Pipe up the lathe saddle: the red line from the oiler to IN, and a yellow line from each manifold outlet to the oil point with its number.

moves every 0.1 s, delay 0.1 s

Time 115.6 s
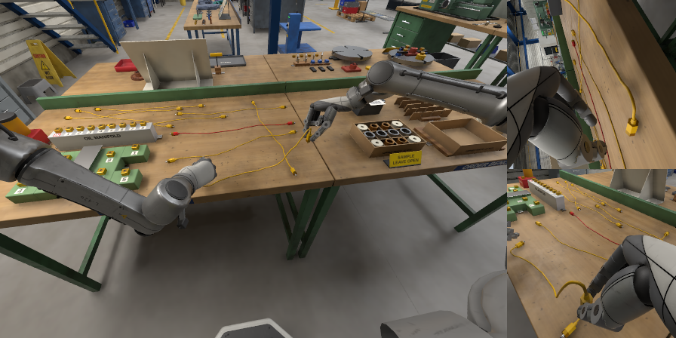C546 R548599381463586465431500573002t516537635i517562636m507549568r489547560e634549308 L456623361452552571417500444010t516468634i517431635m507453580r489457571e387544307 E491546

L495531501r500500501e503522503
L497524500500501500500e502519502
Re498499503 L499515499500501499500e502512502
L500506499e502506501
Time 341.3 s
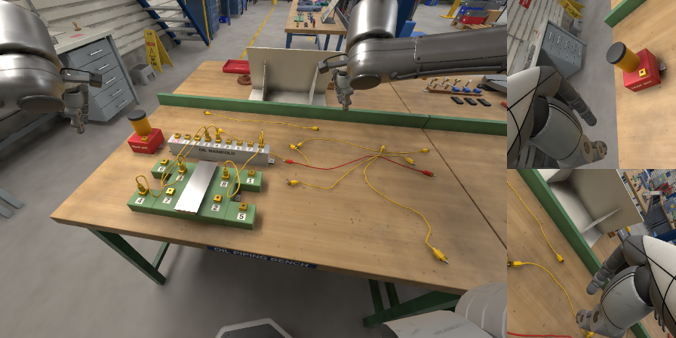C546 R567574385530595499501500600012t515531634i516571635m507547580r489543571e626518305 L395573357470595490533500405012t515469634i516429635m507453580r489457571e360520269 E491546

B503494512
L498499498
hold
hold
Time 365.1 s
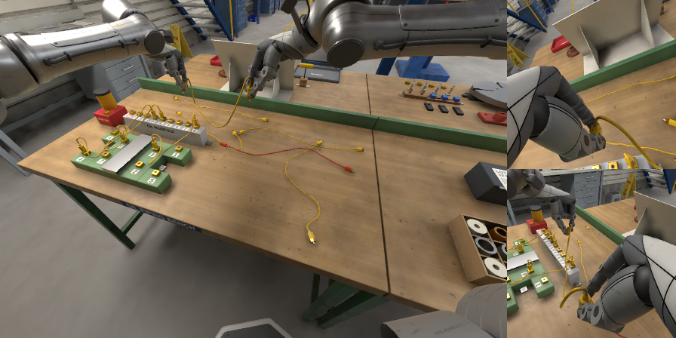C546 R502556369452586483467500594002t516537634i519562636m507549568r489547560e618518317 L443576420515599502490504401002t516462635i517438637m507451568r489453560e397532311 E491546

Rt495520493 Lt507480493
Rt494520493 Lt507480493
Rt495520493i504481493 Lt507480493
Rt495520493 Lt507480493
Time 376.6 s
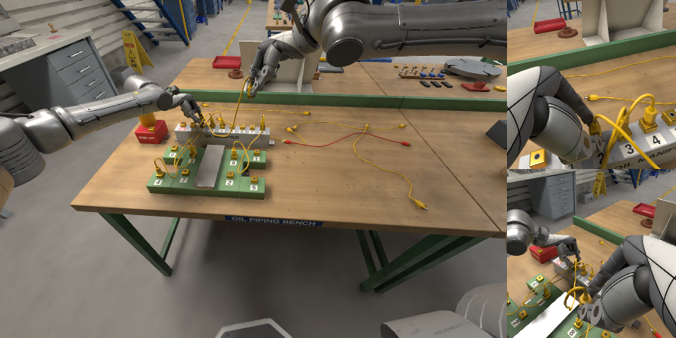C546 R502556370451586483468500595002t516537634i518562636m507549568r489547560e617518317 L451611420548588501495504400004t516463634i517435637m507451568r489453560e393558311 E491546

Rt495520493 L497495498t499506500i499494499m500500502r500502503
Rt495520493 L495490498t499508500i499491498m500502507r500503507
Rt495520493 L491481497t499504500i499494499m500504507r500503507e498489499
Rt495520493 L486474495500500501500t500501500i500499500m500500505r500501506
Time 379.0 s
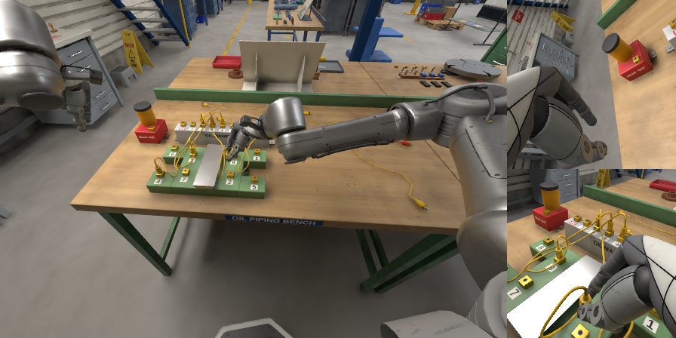C546 R484606365452586483468501595002t516537634i518562636m507549568r489547560e605554333 L396572358472595491532500405013t515470634i516429636m507453580r489457571e362519268 E491546

Rt494520493i500483493
Rt494520493
Rt494520493
Rt494520493i502482493
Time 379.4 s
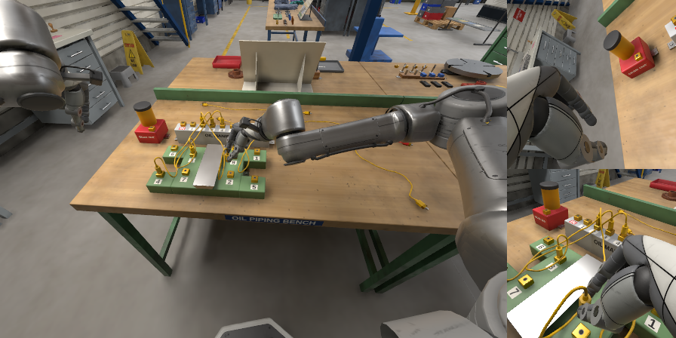C546 R484607365451586483468500595002t516537634i518562636m507549568r489547560e605554333 L396572357471595490533500405013t515470634i516429636m507453580r489457571e362519268 E491546

Rt495520493
Rt494520493i503481493 L502499499
Rt495520493
Rt495520493i504481492
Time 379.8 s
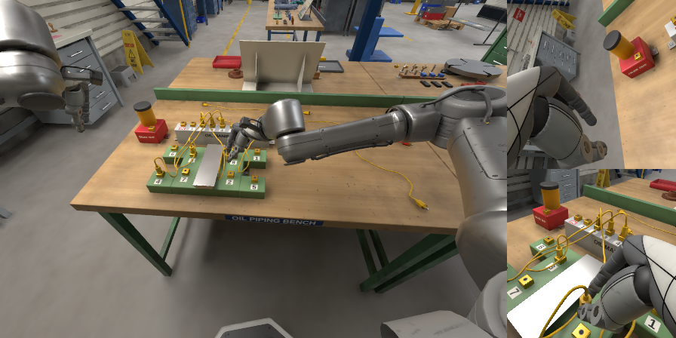C546 R484607365451586483468500595002t516537634i517562636m507549568r489547560e605554333 L396572357471595490533500405013t515470634i516429636m507453580r489457571e362519268 E491546

Rt495520493
Rt494520493
Rt495521493i501483493
R501499499t495521493
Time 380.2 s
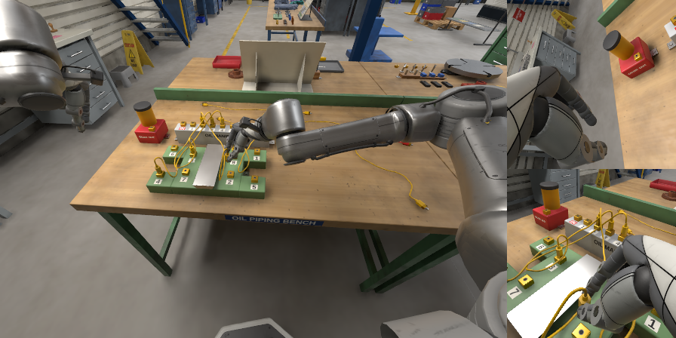C546 R484607365451586483468500595002t516537635i520561636m507549568r489547560e605554333 L396572357471595490533500405013t515470634i516429636m507453580r489457571e362519268 E491546

R502502497500500499500t494521492
R503507493500500498500t495520493
R503511491499500497500t495520493
R503512491499500496500t494520493
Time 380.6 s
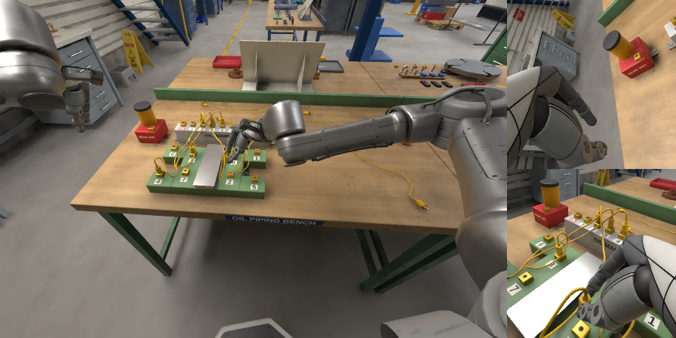C546 R485608364453586483468501595002t516537635i519562636m507549568r489547560e605555332 L396572357471595490533500405013t515470634i516429636m507453580r489457571e362519268 E491546

R503511493t494520493
R502508496t494520493
R501506498t494520493
R500506499t494520493
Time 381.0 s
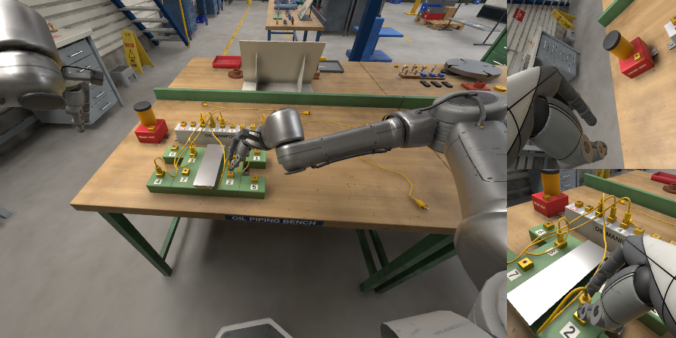C546 R486613361456588482468503595002t516537635i519562636m507549568r489547560e605557333 L396572357471595490533500405013t515470634i516429636m507453580r489457571e362519268 E491546

R500505499t494520493
R501504499t494520493
Rt495522492i501481492
Rt495526490i502477490
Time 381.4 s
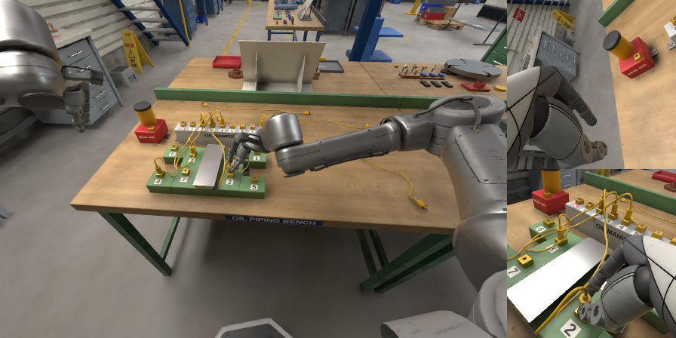C546 R486615361456588482468503595002t516537635i519562636m507549568r489547560e604559333 L396572358471595490533500405013t515470634i516429636m507453580r489457571e362519268 E491546

Rt496529488i504473488
R501502499t497533485i506469484
R501502499t498537482i507465481
R501504499t498539481i507463479
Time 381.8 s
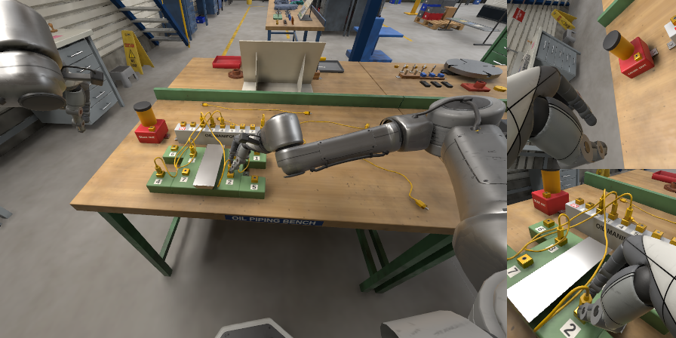C546 R486615361456588482468503595001t516538634i517561636m507549568r489547560e604559333 L396573358471595490533500405013t515470634i516429636m507453580r489457571e362519268 E491546

R501506499t498538481
R501508499t497538481
R501510499t497538481
R501512499t497537482
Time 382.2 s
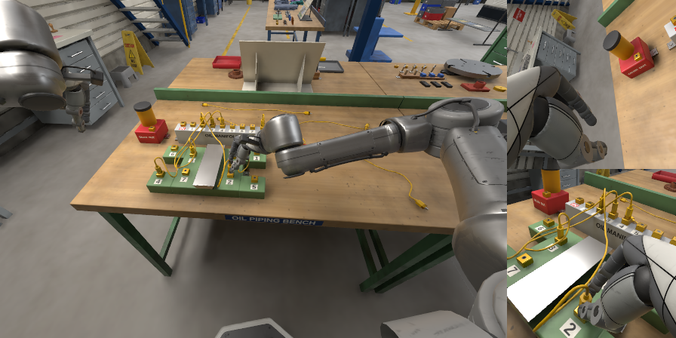C546 R485616362455588482468502595000t517539634i518562636m507549568r489547560e604560333 L396572358471595490533500405013t515470634i516429636m507453580r489457571e362519269 E491546

R501514499t505538482i507464480
R500514499t505538482
Rt505538482i507464480e497502501
Rt505538481
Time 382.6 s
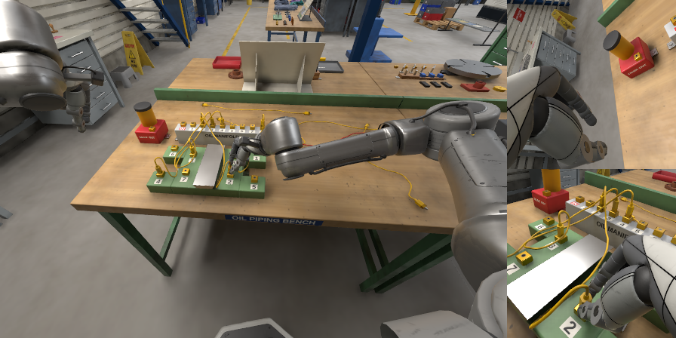C545 R485617362455588483467502595001t517538634i517561635m507549568r489547560e604562333 L396572358471595490533500405013t515470634i516429636m507453580r489457571e362519269 E491546

Rt505538481
Rt505538481
R501507499t505538481
R501503499t505538481
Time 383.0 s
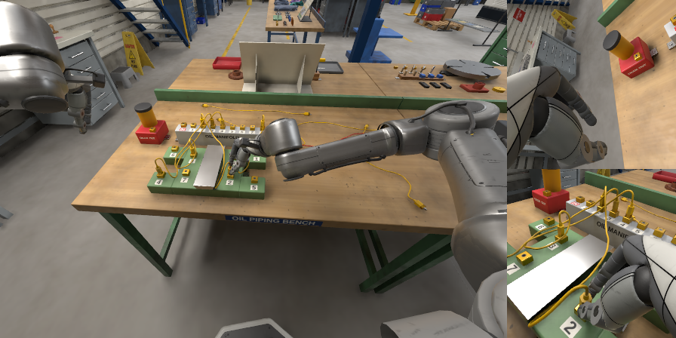C545 R485618362455588483467502595001t517538634i517561635m507549568r489547560e604561333 L396573358471595490533500405013t515470634i516429636m507453580r489457571e362520269 E491546

R501500499t505538481
R501499499t505537483i507466482
Rt502519494i503482493
R501500499t500500499i500499500
